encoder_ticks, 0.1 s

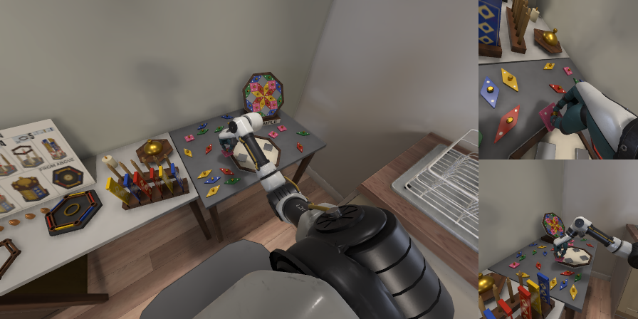R joints 28 21 91 38 -81 -25, 564 -307 861, 3 1 -100, 88 47 3, 1, tips 15 34 124, 17 56 126, 6 44 64, -10 41 57, -21 41 52. Torso joints 337. Base. Camera 79 -47 1433, 53 -37 -76, -55 -84 2
2364,2291,3086,2484,1123,1762,1,15,34,124,17,56,126,6,44,64,-10,41,57,-21,41,52,337,0,0,2048

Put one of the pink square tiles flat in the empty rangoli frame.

2274,2397,3173,2573,1153,1813,0,16,42,122,18,47,123,6,45,62,-10,41,57,-21,40,52,337,0,0,2048
